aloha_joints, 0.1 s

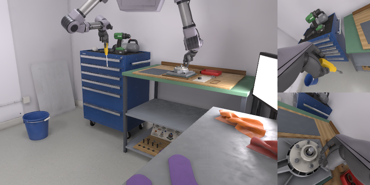R joints -6 18 100 37 -60 -26, 440 -309 939, 0 7 -100, 90 43 3, 7, tips 15 31 124, 22 63 125, 5 44 67, -12 42 59, -27 39 53. L joints -36 40 139 7 -67 44, 321 361 1088, 0 0 -100, -98 -17 0, 20, tips 15 -28 124, 22 -63 125, 5 -63 125, -12 -43 56, -28 -40 50. Torso joints 663. Base. Camera -1446 -301 1243, 94 20 -29, 21 -98 1
[-0.621, 0.705, 2.431, 0.128, -1.171, 0.761, 0.21, 0.015, -0.028, 0.124, 0.022, -0.063, 0.125, 0.005, -0.063, 0.125, -0.012, -0.043, 0.056, -0.028, -0.040, 0.050, -0.100, 0.315, 1.749, 0.652, -1.043, -0.449, 0.07, 0.015, 0.031, 0.124, 0.022, 0.063, 0.125, 0.005, 0.044, 0.067, -0.012, 0.042, 0.059, -0.027, 0.039, 0.053, 0.663, 0.000, 0.000, 0.000]

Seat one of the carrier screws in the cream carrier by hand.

[-0.621, 0.706, 2.431, 0.129, -1.171, 0.762, 0.06, 0.021, -0.066, 0.108, 0.020, -0.041, 0.116, 0.005, -0.047, 0.118, -0.012, -0.043, 0.056, -0.028, -0.040, 0.050, -0.100, 0.315, 1.749, 0.652, -1.043, -0.449, 0.16, 0.016, 0.026, 0.124, 0.022, 0.067, 0.125, 0.005, 0.044, 0.073, -0.012, 0.041, 0.064, -0.027, 0.038, 0.058, 0.663, 0.000, 0.000, 0.000]
